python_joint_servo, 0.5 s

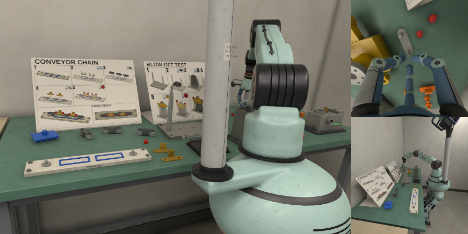R joints 35 58 51 5 65 7, 541 -389 61, 1 0 -100, 73 -69 0, 18, tips 0 -18 146, 14 8 145, -14 8 146. Torso joints 290. Base. Camera -490 492 394, 86 -40 -31, -40 -91 7
arm.servo_j([0.614, 1.010, 0.888, 0.084, 1.143, 0.114])
arm.gripper.move(0.018)
arm.move_thumb(0.000, -0.018, 0.146)
arm.move_index(0.014, 0.008, 0.145)
arm.move_middle(-0.014, 0.008, 0.146)
torso.move(0.290)
base.move(0.000, 0.000, 0.000)

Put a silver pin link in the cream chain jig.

arm.servo_j([0.610, 1.040, 0.906, 0.085, 1.093, 0.112])
arm.gripper.move(0.021)
arm.move_thumb(0.000, -0.019, 0.147)
arm.move_index(0.016, 0.010, 0.146)
arm.move_middle(-0.016, 0.010, 0.146)
